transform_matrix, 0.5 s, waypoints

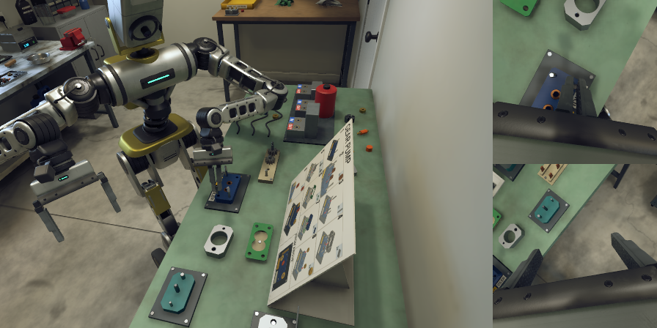R 438 -371 1064, 47 -2 -88, -6 -100 0, 110. L 414 -31 916, 34 -27 -90, -62 -79 0, 7. Base. Camera 998 -364 1558, -60 47 -65, 65 76 -6
right matrix: 0.881 -0.057 0.470 0.438 -0.052 -0.998 -0.025 -0.371 0.470 -0.003 -0.882 1.064; gripper: 0.110
left matrix: 0.708 -0.618 0.342 0.414 -0.555 -0.786 -0.271 -0.031 0.436 0.002 -0.900 0.916; gripper: 0.007
base: 0.000 0.000 0.000

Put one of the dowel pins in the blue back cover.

left matrix: 0.705 -0.619 0.346 0.414 -0.557 -0.786 -0.269 -0.030 0.438 -0.003 -0.899 0.911; gripper: 0.000
